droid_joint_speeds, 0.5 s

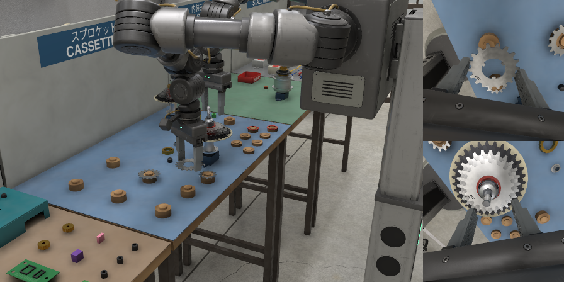R joints 104 1 -111 101 -67 10 114, 465 -15 170, 0 0 -100, 97 -25 0, 54. L joints 97 29 -121 122 -63 -9 62, 420 215 94, 0 0 -100, 89 -45 0, 71. Torso joints 824. Base. Camera -190 1253 648, 43 -82 -38, -89 -46 0

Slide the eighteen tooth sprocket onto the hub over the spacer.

[-0.10, 0.51, -0.16, 0.37, 0.05, -0.29, -0.18, 0.51, 0.27, -0.38, 0.23, -0.12, -0.10, 0.42, 0.02, 0.44, 0.002, 0.000, 0.000, 0.000]
